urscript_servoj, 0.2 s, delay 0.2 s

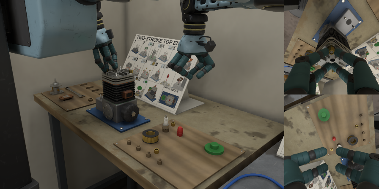R joints 80 68 -90 126 -98 85 89, 382 -234 195, 0 1 -100, -87 50 0, 14, tips 19 -15 109, 19 15 109, -19 15 109, -19 -15 109. L joints 109 44 -121 135 -103 52 120, 353 70 195, 14 -27 -95, 88 47 0, 8, tips 18 12 131, 19 -13 131, -19 -6 131, -19 6 131. Torso joints 845. Base. Camera -278 -561 412, 74 57 -34, 61 -79 0
servoj([1.4015, 1.1856, -1.5638, 2.2074, -1.7135, 1.4794, 1.5528]) # right
rq_move(223) # right
set_thumb([0.019, -0.015, 0.109]) # right
set_index([0.019, 0.015, 0.109]) # right
set_middle([-0.019, 0.015, 0.109]) # right
set_ring([-0.019, -0.015, 0.109]) # right
servoj([1.9011, 0.7690, -2.1202, 2.3502, -1.7911, 0.9062, 2.1000]) # left
rq_move(237) # left
set_thumb([0.018, 0.012, 0.131]) # left
set_index([0.019, -0.013, 0.131]) # left
set_middle([-0.019, -0.006, 0.131]) # left
set_ring([-0.019, 0.006, 0.131]) # left
set_torso([0.845])
set_base([0.000, 0.000, 0.0000])

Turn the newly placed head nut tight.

servoj([1.4016, 1.1864, -1.5638, 2.2086, -1.7136, 1.4794, 1.5533]) # right
rq_move(222) # right
servoj([1.8904, 0.7847, -2.1095, 2.3036, -1.6301, 0.8830, 1.6399]) # left
rq_move(255) # left
set_thumb([0.018, -0.002, 0.125]) # left
set_index([0.019, 0.008, 0.121]) # left
set_middle([-0.019, 0.013, 0.120]) # left
set_ring([-0.019, -0.013, 0.120]) # left
set_base([0.000, 0.000, -0.0001])
